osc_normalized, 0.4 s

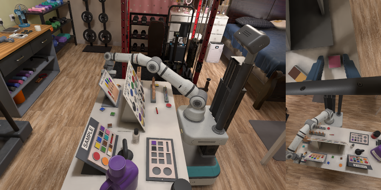R 729 -213 822, 6 45 -89, 99 -12 1, 40. Camera 553 981 1607, -7 -80 -59, -100 5 5

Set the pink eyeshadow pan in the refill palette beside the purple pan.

[0.012, -0.001, 0.000, 0.000, 0.000, 0.000, 0.61]
